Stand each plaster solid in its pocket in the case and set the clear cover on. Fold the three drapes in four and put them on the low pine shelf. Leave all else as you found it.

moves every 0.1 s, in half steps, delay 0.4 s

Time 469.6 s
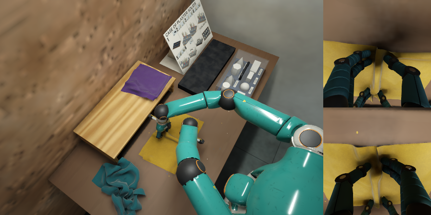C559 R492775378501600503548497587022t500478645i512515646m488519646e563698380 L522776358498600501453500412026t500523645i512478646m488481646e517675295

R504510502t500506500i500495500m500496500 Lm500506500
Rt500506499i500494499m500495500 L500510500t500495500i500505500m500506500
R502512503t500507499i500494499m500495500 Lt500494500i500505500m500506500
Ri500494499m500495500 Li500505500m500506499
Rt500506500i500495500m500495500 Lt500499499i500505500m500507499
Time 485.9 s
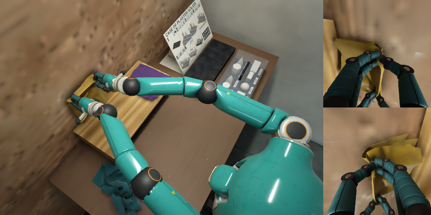C559 R418696407423542548536591477000t500489645i512502646m488501645e538676374 L399697376423542548464409523000t500512644i512499644m488500646e484664285

R513526494498502497500 L512526492500500496500
R517530489497500495500 L519530488497500495500
R522530486496500493500 L524530485496500493500
R526528486497500492500 L525528484496500493500e496476486
R527528483496500493500 L527530483495500492500
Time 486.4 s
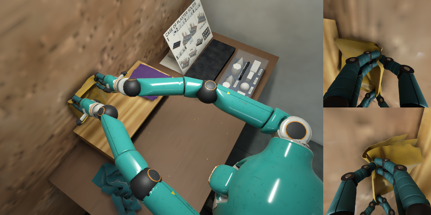C559 R419698407424543548536590477000t500489645i512502646m488501645e538677375 L400699375424543548463410523000t500512644i512499644m488500646e483664284

R528530485495500492500e517500523 L528528485495500492500
R526530486495500492500 L525530484495500492500
R525528484495500492500 L525530484495500492500
R527528483495500492500 L525528484495500492500
R527528483495500492500 L528528485495500492500
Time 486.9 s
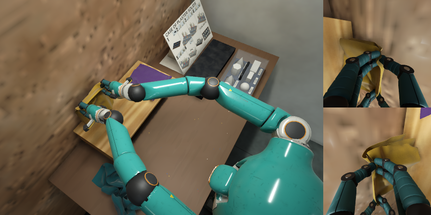C559 R425706403426549547541587474000t500489645i512502646m488501645e542679381 L406708371426549546458413526000t500511644i512499644m488500646e482658279

R526530486494500490500 L528528485495500492500
R525528484494498490500 L525528484495500492500
R525528484495500492500 L525528484495500492500
R525528484495500492500 L525530484494500490500
R527530483495500492500 L525530484494500490500
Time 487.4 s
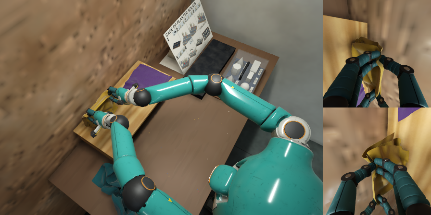C559 R433714398431557545548582470000t500489645i512502646m488501645e546681386 L414716367430557544452418530000t500512644i512499644m488500646e480655276

R527530483495500492500 L525530484495500492500e501492494
R526528486495500492500 L525528484495500492500
R526526486495500492500 L528528485495500492500
R527530483494500490500 L527530483495500492500
R527530483494500490500 L527530483495500492500
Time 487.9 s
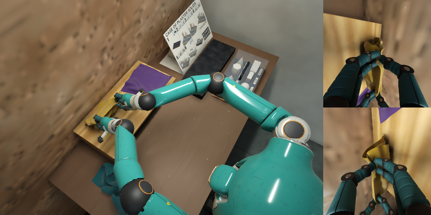C559 R440723394435564541554577466000t500489645i512502646m488501645e549683390 L421724362435565540445424534000t500512644i512499644m488500646e479654273

R525526484495500492500 L527528483494500490500
R527526483495500492500 L527526483494500490500
R530526483494500490500 L527526483495500492500
R528526485495500489500 L527526483496500490500
R522520486496500493500 L522520486496500490500
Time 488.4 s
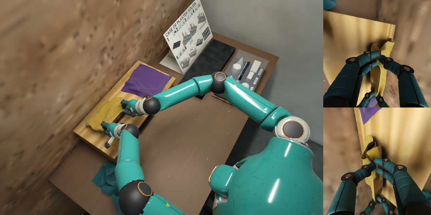C559 R448731389441572537561570462000t500489645i512502646m488501645e552685392 L428732357441571537440430538000t500512644i512499644m488500646e479653272

R517514489497500495500 L515514490496500493500
R508506495 L508508495
hold
R500502500
hold
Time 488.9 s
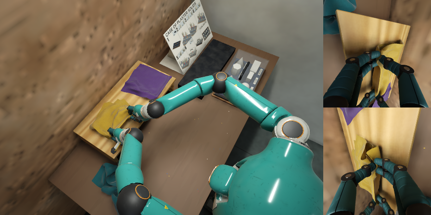C559 R455738385447578534566563459000t500489645i512502646m488501645e554687394 L436739353447578534434437541000t500512644i512499644m488500646e477653270

hold
hold
hold
hold
Rt500523487i500482490m500486492 Lt500479489i500512494m500518490
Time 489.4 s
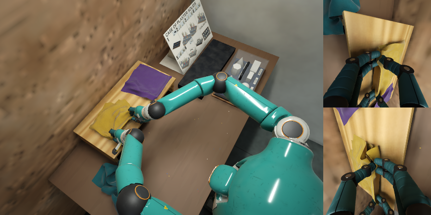C559 R456739384448579533567562458000t500489645i512502646m488502645e554687394 L437740352448579533433439542000t500512644i512499644m488500646e477653270

Rt500512493i500494495m500497497 Lt500489494i500501498m500505495
Rt500494499i500513500m500514501 Lt500506500i500485502m500485500
Rt500484500i500522500m500520501 Lt500515501i500479502m500480500
Rt500481502i500523501m500524502 Lt500518502i500476503m500477501
Rt500487502m500516502 Lt500512501i500485501m500483501
Rt500496501m500508501 Li500493500m500491500
Ri500502500m500502500 Lt500501500m500497500
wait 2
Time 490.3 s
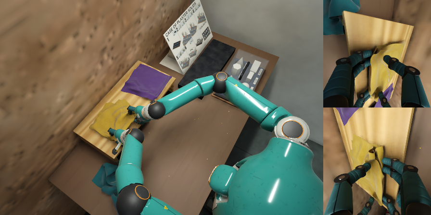C559 R456739384448579533567562458031t500474645i512522646m488522646e554687394 L437740352448579533433439542029t500525645i512478646m488480646e477653270

R500500500501500502500 L500500500501500502500
R503500498503500505500e506496506 L502500499503500508500
R508502495504498510500e510498508 L507500496505500511500e507488503
R510500494503498508500 L510498494505500508500e506486501
R514498491502500503500 L512496492
R514500491 L512500492501500502500
